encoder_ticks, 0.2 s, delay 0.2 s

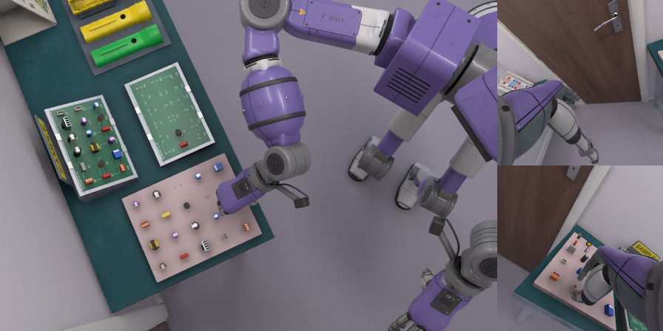R joints -42 103 65 124 46 -75 90, 499 -353 825, 3 -2 -100, 83 -55 4, 12, tips 15 28 125, 15 66 125, 7 44 74, -10 40 66. L joints 140 28 -79 113 73 -98 82, 502 20 1020, 0 0 -100, -100 0 0, 96, tips 15 12 123, 21 -106 124, 4 -106 125, -13 -107 122. Torso joints 299. Base. Camera 638 -261 2048, -18 -9 -98, -53 85 2
1568,3221,2791,3462,2566,1190,3073,12,15,28,125,15,66,125,7,44,74,-10,40,66,3644,2368,1154,3338,2881,931,2983,96,15,12,123,21,-106,124,4,-106,125,-13,-107,122,299,0,0,2048

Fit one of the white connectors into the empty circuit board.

1552,3228,2775,3455,2543,1207,3092,12,15,28,125,15,66,125,6,44,73,-10,40,65,3644,2368,1154,3338,2881,931,2983,96,15,12,123,21,-106,124,4,-106,125,-13,-107,122,299,0,0,2048
